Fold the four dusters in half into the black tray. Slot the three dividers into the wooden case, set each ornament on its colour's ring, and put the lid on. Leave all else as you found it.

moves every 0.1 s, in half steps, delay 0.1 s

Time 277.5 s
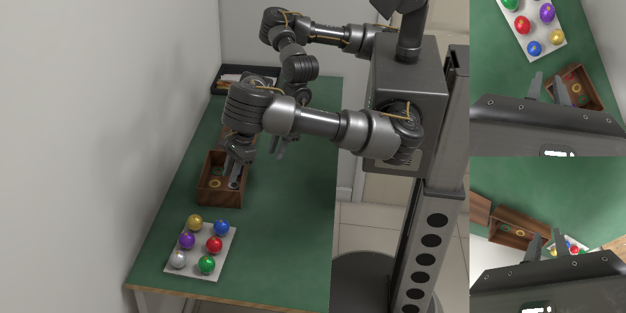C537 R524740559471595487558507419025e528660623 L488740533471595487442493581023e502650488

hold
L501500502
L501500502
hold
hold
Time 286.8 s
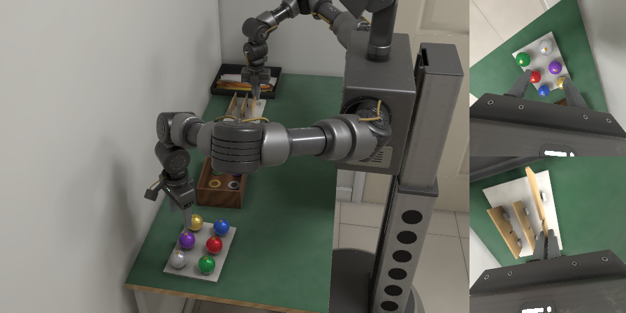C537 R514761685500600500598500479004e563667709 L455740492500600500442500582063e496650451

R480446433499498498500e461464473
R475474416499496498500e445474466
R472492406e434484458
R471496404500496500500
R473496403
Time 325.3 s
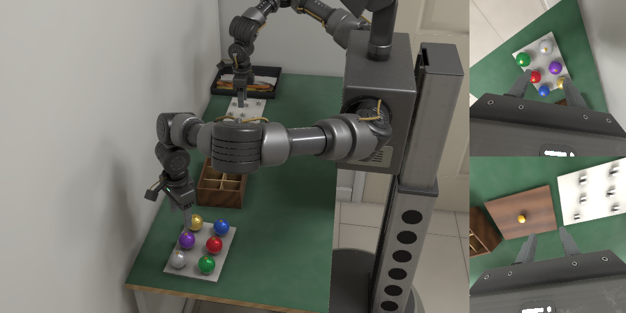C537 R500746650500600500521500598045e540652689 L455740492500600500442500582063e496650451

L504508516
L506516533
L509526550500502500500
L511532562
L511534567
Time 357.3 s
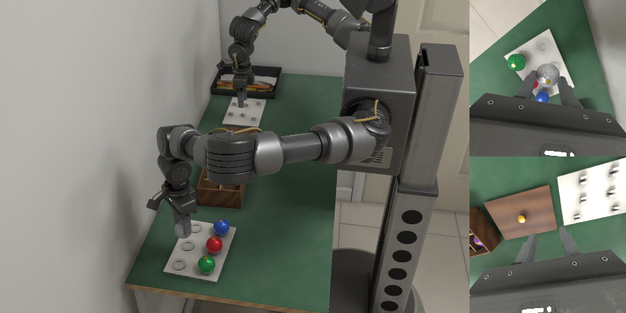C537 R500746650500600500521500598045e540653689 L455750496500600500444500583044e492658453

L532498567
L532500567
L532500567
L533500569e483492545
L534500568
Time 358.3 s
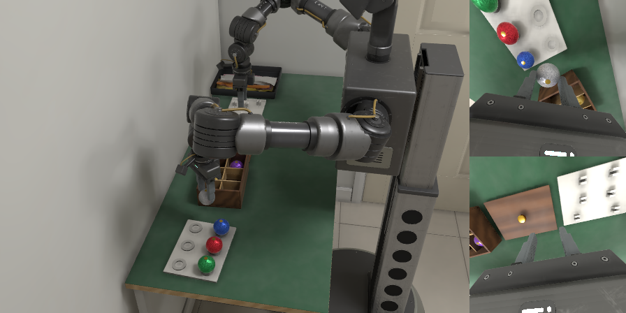C537 R500746650500600500521500598045e540653689 L471750529500600499444500583044e485657474

L532500567
L532500567e492494561
L532500567
L532498567
L533500566
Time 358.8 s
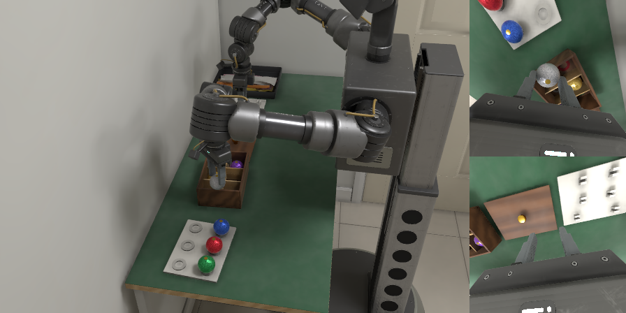C537 R500746650500600500521500598045e540653689 L479750546500600499444500583044e482656489

L532500567
L532500567
L532500567
L531508565
L528518560
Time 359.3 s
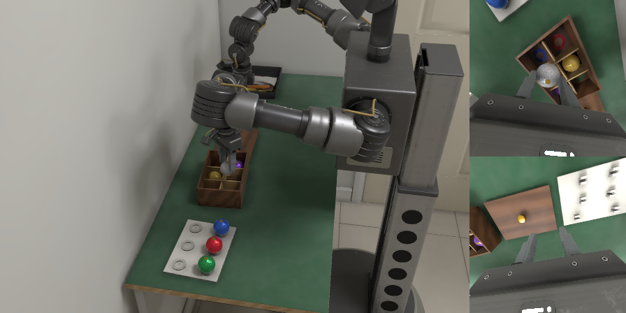C537 R500746650500600500521500598045e540653689 L487750563500600499444500583044e482657505

L521538543e502522546
L512554523
L505554509
L501540502
L500522500
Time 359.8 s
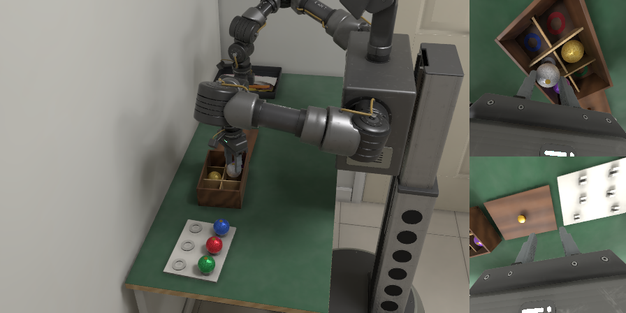C537 R500746650500600500521500598045e540653689 L490760571500600499444501583044e482664516

hold
hold
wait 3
L497502499
L496504500502502499500
L496510502
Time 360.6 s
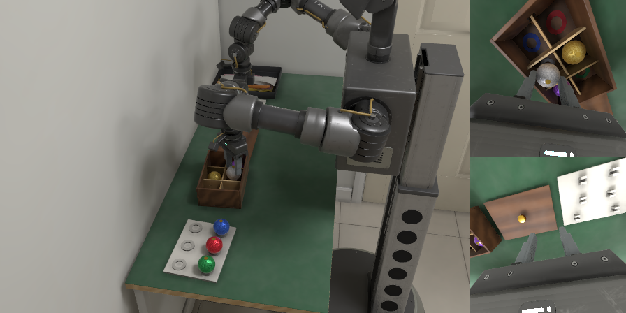C537 R500746650500600500521500598045e540653689 L490762571500600500444500583044e482666516

L498512501
L500512500
L500510500
L502510499
L502510499
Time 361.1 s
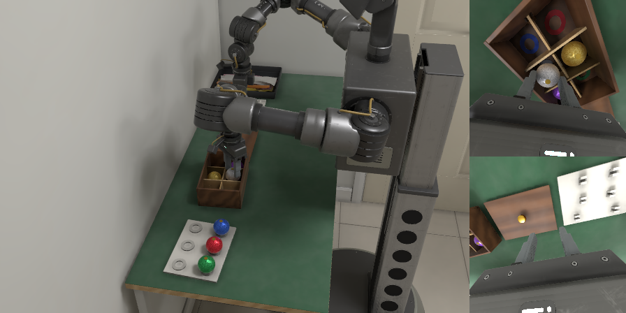C537 R500746650500600500521500598045e540653689 L490765571500600500445500584044e482668516

L500510500
L500510500
L500510500
L500508500
L500506500
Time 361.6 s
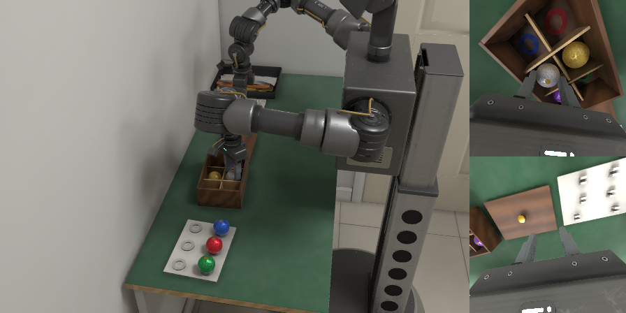C537 R500746650500600500521500598045e540653689 L490767571500600500445500584044e482670517

L500506500
L500508500
L500506500
L502506499
L502506499
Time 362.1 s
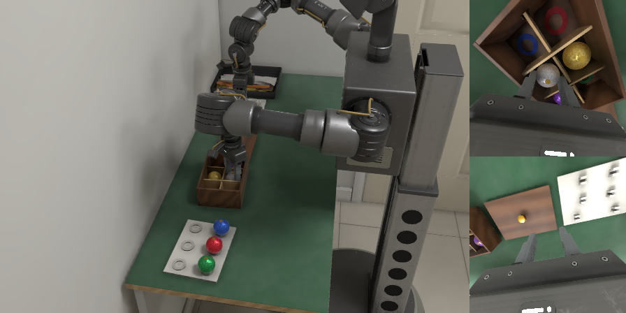C537 R500746650500600500521500598045e540653689 L490769571500600500445500584044e482672517

L502506499
L500504500
hold
L500502500
hold
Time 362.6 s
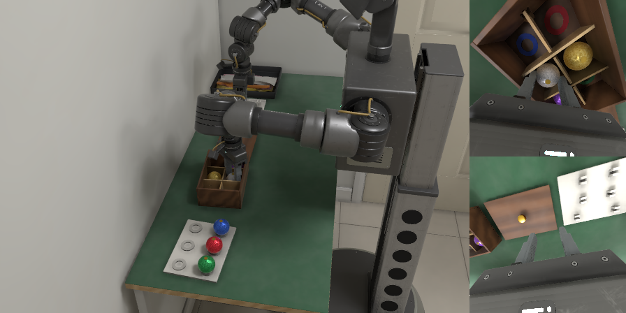C537 R500746650500600500521500598045e540653689 L490770571500600500445500584044e482672517

L500500500
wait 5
L500500500500500500503
hold
hold
hold
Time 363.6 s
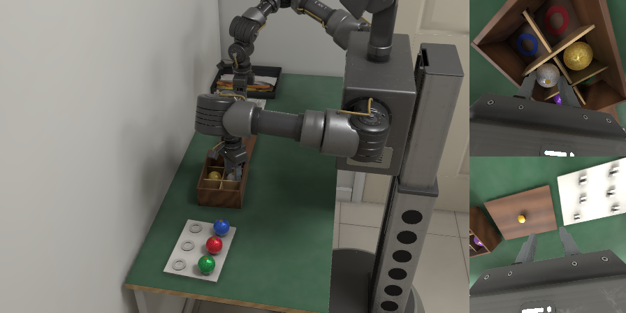C537 R500746650500600500521500598045e540653689 L490770571500600500445500584047e482672517

hold
hold
L500494500
L500490500
L499484498
L500480500
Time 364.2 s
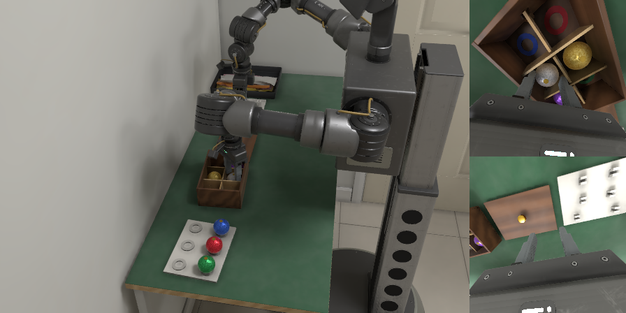C537 R500746650500600500521500598045e540653689 L490769571500600500445500584047e482672517

L500474500
L500470500
L500464500
L500464500
L500474500
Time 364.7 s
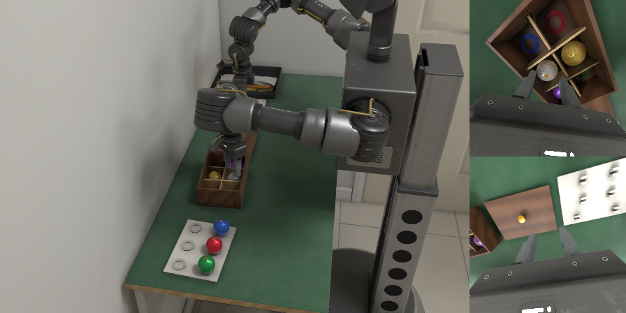C537 R500746650500600500521500598045e540653689 L490763571500600500445500584047e482667516

hold
hold
hold
L498486483498500501506
L493474465499498503510
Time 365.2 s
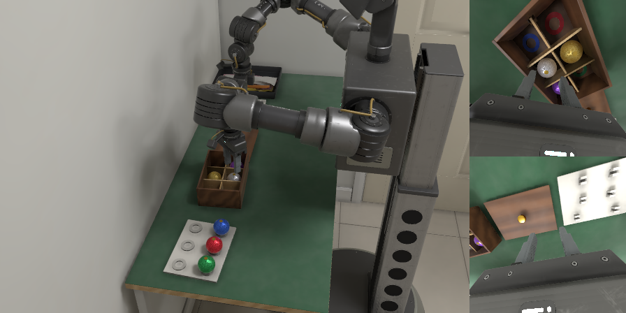C537 R500746650500600500521500598045e540653689 L490759571500600500445500584047e482665516

L486476437497498504500
L484488415496498505511
L483496405496498505500e496484420
L482498403496498505500e498486417
L483500405497498504500e502490415
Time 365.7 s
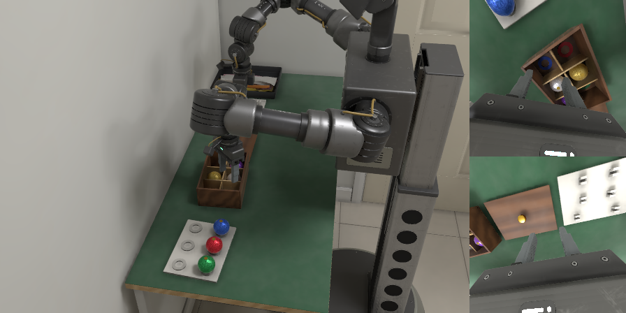C537 R500746650500600500521500598045e540653689 L486755553497600498444500583059e481661502

L485500404497498504503
L485500404497498504500
L485500404497498504500
L485500404497498504500
L485500404496498505503
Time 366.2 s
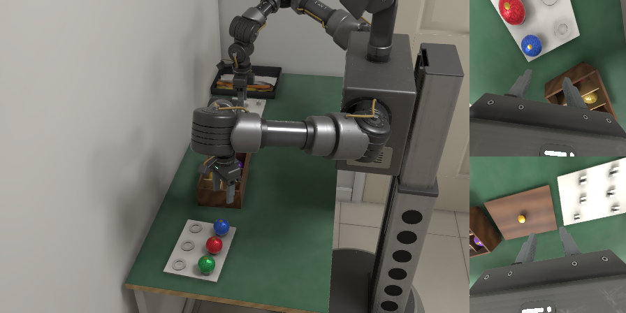C537 R500746650500600500521500598045e540653689 L482755529494600496442500582062e483660480

L484500402496498505500e526496418
L483500405496498505500
L482504407496498505500
L482516412496498505500
L484542429
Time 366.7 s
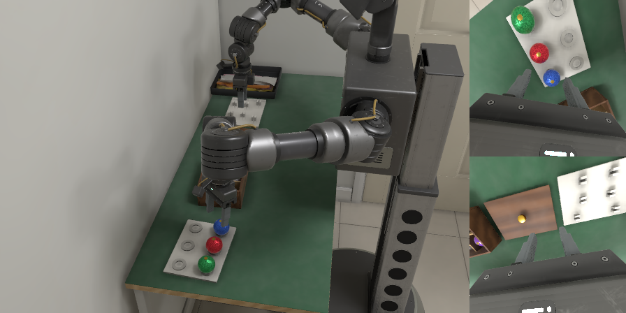C537 R500746650500600500521500598045e540653689 L478756506490599493441500581065e489660459

L490564451
L496566475498500501500
L498550492
L500528500e495512507
hold
